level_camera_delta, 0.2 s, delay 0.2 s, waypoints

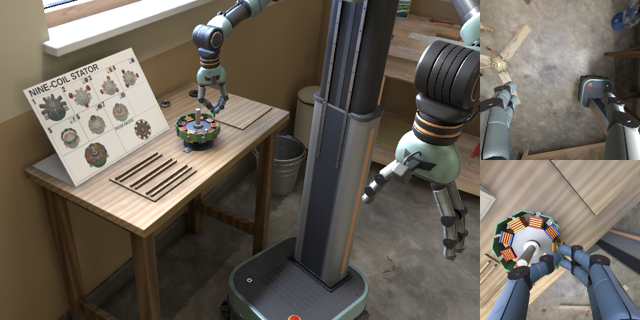R -59 709 1396, 8 100 2, 97 -9 24, 0, tips 0 -6 144, 12 6 146, -12 6 146. L 271 459 556, 0 100 0, -65 0 76, 126, tips 0 75 145, 12 -74 147, -12 -74 147. Base. Camera 835, 2 54 84, 100 -4 0

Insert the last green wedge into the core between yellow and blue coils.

R511521519500470500500t500512494i500490496m500490496 L500501499500500500500 B500500500
